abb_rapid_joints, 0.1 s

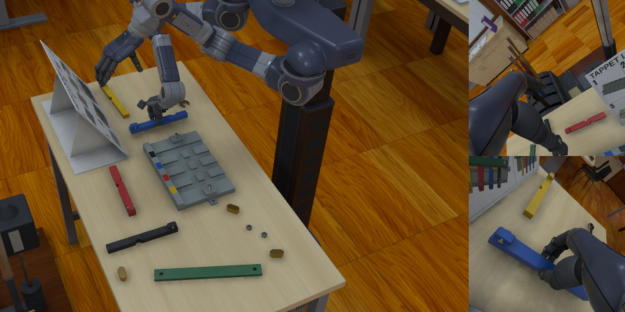R joints 38 74 -123 106 55 -101 169, 354 -240 883, 0 1 -100, 4 -100 -1, 11, tips 15 38 124, 23 65 125, 6 65 125, -10 43 56, -22 42 51. L joints -63 92 45 74 -73 -97 -4, 531 -39 1281, 0 0 -100, -100 0 0, 96, tips 15 12 123, 21 -106 124, 4 -106 125, -13 -107 122, -28 -104 102. Torso joints 664. Base. Camera 927 1320 2307, -36 -62 -69, -89 46 5
T_ROB_R: MoveAbsJ [37.7,73.5,-122.9,106.3,54.8,-101.1,168.7], vmax, fine, tool0;
T_ROB_R: g_MoveTo 11.4;
T_ROB_R: Set_thumb [14.7,38.3,123.9];
T_ROB_R: Set_index [23.1,64.7,125.2];
T_ROB_R: Set_middle [5.7,64.7,124.7];
T_ROB_R: Set_ring [-10.1,43.0,55.9];
T_ROB_R: Set_little [-22.0,42.1,50.9];
T_ROB_L: MoveAbsJ [-63.1,91.6,44.6,74.0,-72.7,-96.9,-4.4], vmax, fine, tool0;
T_ROB_L: g_MoveTo 96.0;
T_ROB_L: Set_thumb [15.1,12.0,123.1];
T_ROB_L: Set_index [21.1,-105.7,124.2];
T_ROB_L: Set_middle [4.0,-106.2,125.3];
T_ROB_L: Set_ring [-12.5,-106.9,121.5];
T_ROB_L: Set_little [-28.1,-104.4,102.2];
Set_torso [664.1];
Set_base [0.0,0.0,0.0];

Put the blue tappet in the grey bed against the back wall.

T_ROB_R: MoveAbsJ [37.8,74.1,-122.3,107.2,55.3,-101.9,168.7], vmax, fine, tool0;
T_ROB_R: g_MoveTo 0.2;
T_ROB_R: Set_thumb [17.9,64.3,112.2];
T_ROB_R: Set_index [21.8,52.0,121.3];
T_ROB_R: Set_middle [5.4,53.1,120.0];
T_ROB_R: Set_ring [-10.4,42.6,56.0];
T_ROB_R: Set_little [-21.5,41.8,51.1];
T_ROB_L: MoveAbsJ [-63.1,91.6,44.6,74.1,-72.7,-96.9,-4.5], vmax, fine, tool0;
Set_base [0.1,-0.1,0.0];
